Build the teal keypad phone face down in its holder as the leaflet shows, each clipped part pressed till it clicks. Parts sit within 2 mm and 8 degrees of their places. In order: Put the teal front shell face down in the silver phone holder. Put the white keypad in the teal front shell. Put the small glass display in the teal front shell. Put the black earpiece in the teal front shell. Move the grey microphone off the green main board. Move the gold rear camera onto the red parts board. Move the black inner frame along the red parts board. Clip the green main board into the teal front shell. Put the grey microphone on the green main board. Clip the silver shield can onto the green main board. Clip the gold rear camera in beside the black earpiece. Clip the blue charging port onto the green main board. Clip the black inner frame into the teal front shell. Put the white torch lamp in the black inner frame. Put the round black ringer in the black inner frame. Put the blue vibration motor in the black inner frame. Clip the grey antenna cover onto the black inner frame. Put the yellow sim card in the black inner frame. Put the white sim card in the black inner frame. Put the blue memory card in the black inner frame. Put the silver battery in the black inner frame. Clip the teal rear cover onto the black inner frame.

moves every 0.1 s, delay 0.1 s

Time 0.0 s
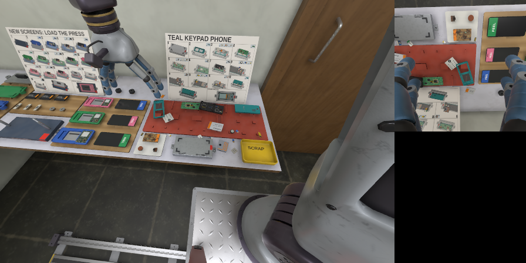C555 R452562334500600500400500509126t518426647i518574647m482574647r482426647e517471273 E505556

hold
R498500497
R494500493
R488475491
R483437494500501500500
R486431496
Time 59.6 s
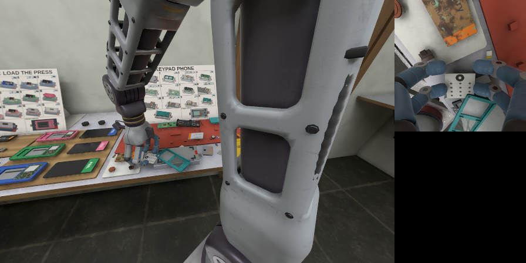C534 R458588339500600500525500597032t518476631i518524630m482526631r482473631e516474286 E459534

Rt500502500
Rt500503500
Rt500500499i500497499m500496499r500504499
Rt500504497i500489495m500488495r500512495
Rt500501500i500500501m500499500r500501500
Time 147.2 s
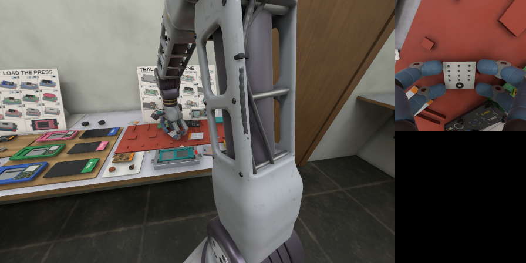C534 R477590379501600501427500569044t518470630i518530631m482530630r482471630e513479307 E459534

Ri500495500
Rt500499500i500499500m500499500r500500501
Rt500501498i500495498m500496498r500504498
hold
Rt500503499i500495499m500495498r500506498
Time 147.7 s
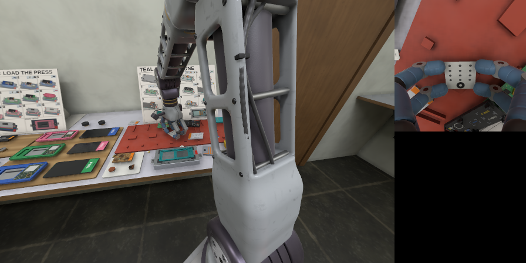C534 R477590379500600501427500569037t518473630i518527630m482526630r482474631e513479307 E459534

hold
hold
R500499500
R500496500
R500493500
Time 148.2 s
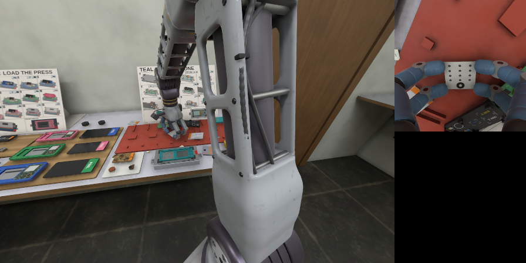C534 R477590379501600501427500569036t518474630i518526630m482526630r482474630e513479307 E459534

R500491500
R500493500
hold
hold
hold
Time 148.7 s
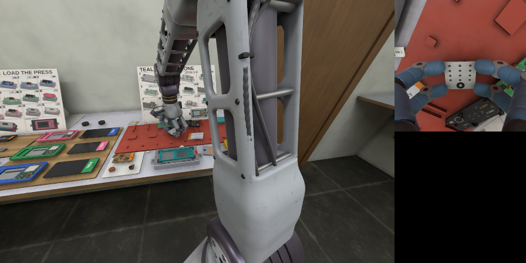C534 R477587379501600501427500569036t518474630i518526630m482526630r482474630e514479305 E459534

R500495497500502500500
R500490492500504500500
R500490477500510500500
R500494461499517500500
R500497446499526501500
R500499438499532501500
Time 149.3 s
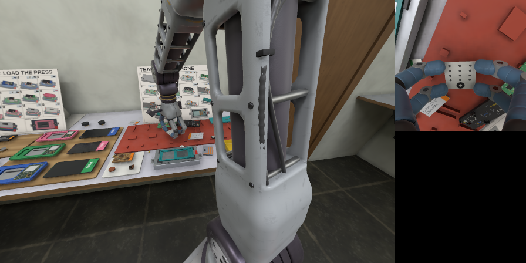C534 R477584371501600500437500578036t518474630i518526630m482526630r482474630e516476298 E459534

R501500440499531500500
R501501448499525500500
R500503463499517500500
R500504476499511501500
R500504489
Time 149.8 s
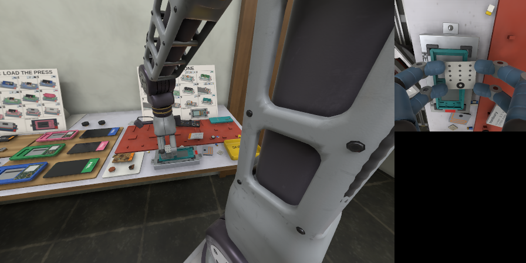C534 R478584344500600500478500598036t518474630i518526630m482526630r482474630e526473279 E459534

hold
hold
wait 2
R500502500
R500504500
R500505500
